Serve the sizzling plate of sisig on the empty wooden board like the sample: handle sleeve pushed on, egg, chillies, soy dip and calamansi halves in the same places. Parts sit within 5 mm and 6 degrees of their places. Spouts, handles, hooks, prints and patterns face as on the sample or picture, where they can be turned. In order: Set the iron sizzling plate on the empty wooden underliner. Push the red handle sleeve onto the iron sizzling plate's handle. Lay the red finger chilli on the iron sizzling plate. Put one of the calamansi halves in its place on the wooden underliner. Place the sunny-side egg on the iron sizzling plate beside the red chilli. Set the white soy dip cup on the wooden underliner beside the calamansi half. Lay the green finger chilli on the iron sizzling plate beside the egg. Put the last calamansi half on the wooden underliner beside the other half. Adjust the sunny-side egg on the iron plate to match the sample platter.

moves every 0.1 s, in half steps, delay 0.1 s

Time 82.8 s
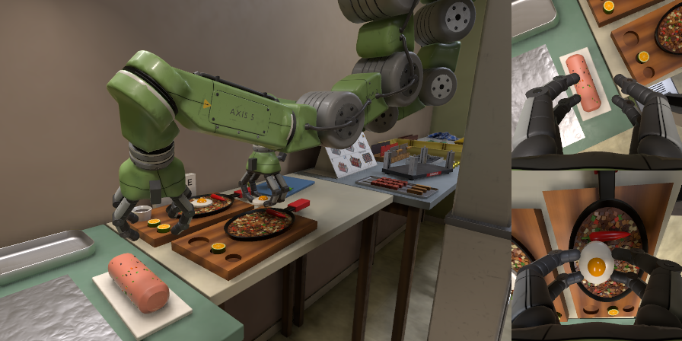C514 R508576454501600500575500434039t518472631i518527631m482527631r482473631e584514469 L459556376482586547593500536049t518533647i518467647m482467647r482533646e534512389

R494518462
R499514484
R502510496r500505499
hold
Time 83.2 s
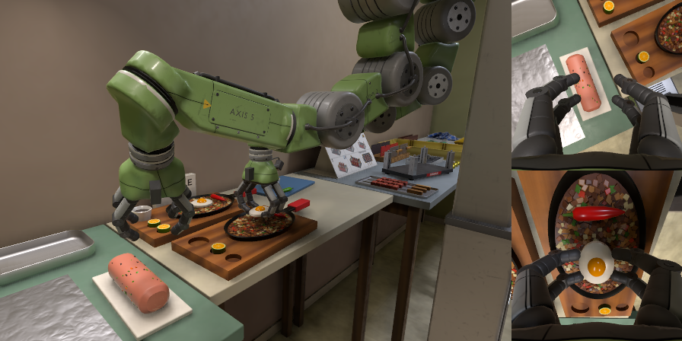C514 R506579446501600499576499435039t518472631i518527631m482527631r482473631e581514465 L459556376482586547593500536049t518533647i518467647m482467647r482533646e534512389

hold
hold
R503502504504496500500
R504504504507492499500
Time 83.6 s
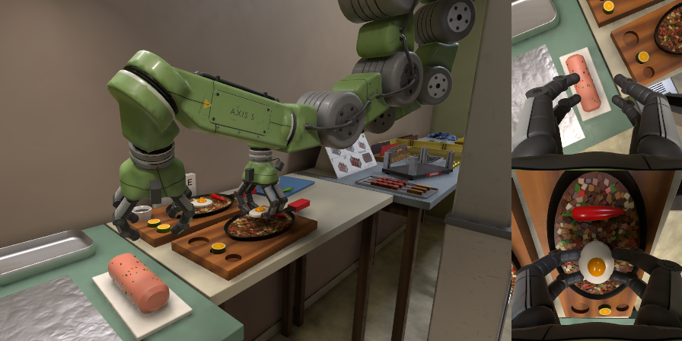C514 R506580446500600499576499436039t518472631i518527631m482527631r482473631e581514465 L459556376482586547593500536049t518533647i518467647m482467647r482533646e534512389

R506504505509488500500
R506504505510488498500
R504504504510488498500i500495498
R504506502508490497500t500503498
